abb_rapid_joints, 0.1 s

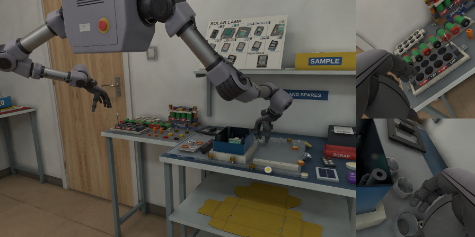R joints 13 34 67 67 -66 -68, 473 -463 50, 0 0 -100, 70 71 0, 48, tips 15 15 124, 23 79 125, 5 79 126, -11 40 66, -27 38 59. L joints -53 51 136 0 -46 51, 274 360 178, 0 0 -100, -100 0 0, 96, tips 15 12 123, 26 -105 124, 5 -106 125, -16 -106 122, -40 -102 103. Torso joints 569. Base. Camera -786 -709 451, 85 47 -23, 48 -88 -3
T_ROB_R: MoveAbsJ [13.0,33.9,66.6,67.4,-66.2,-67.8], vmax, fine, tool0;
T_ROB_R: g_MoveTo 48.2;
T_ROB_R: Set_thumb [15.0,15.3,124.5];
T_ROB_R: Set_index [23.3,78.5,125.3];
T_ROB_R: Set_middle [5.0,78.6,125.7];
T_ROB_R: Set_ring [-11.3,40.0,66.1];
T_ROB_R: Set_little [-27.0,37.5,59.1];
T_ROB_L: MoveAbsJ [-52.6,51.4,135.7,0.4,-46.0,51.1], vmax, fine, tool0;
T_ROB_L: g_MoveTo 96.0;
T_ROB_L: Set_thumb [15.0,12.0,123.1];
T_ROB_L: Set_index [25.9,-105.4,124.4];
T_ROB_L: Set_middle [5.0,-106.2,125.3];
T_ROB_L: Set_ring [-16.1,-106.4,121.7];
T_ROB_L: Set_little [-39.7,-102.0,103.2];
Set_torso [568.7];
Set_base [0.0,0.0,0.0];

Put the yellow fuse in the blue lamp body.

T_ROB_R: MoveAbsJ [14.8,32.5,61.9,67.0,-65.4,-71.0], vmax, fine, tool0;
T_ROB_R: g_MoveTo 48.4;
T_ROB_R: Set_thumb [15.1,15.3,124.5];
T_ROB_R: Set_index [23.3,78.9,125.3];
T_ROB_R: Set_ring [-11.3,40.1,65.9];
T_ROB_R: Set_little [-27.2,37.5,58.6];
T_ROB_L: MoveAbsJ [-52.5,51.2,135.8,0.6,-46.1,50.8], vmax, fine, tool0;
T_ROB_L: Set_thumb [15.0,11.9,123.1];
Set_base [0.0,0.1,0.0];
